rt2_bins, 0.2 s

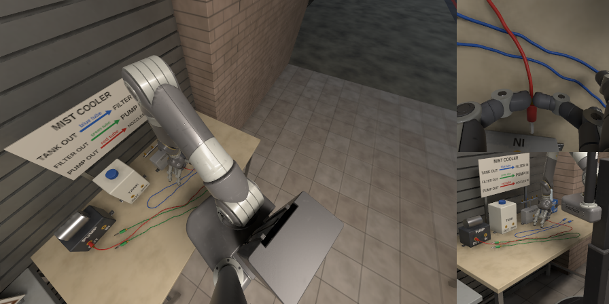R 501 23 45, 1 0 -100, -38 92 0, 1, tips 0 -15 158, 30 96 175, 0 10 160, -30 99 174. Base. Camera -10 109 918, 39 -37 -85, -68 -73 0

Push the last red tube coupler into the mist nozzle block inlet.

0 126 125 129 128 128 105 255 128 128 128 128 128 128 128 128 128 128 127 129 128 128 128
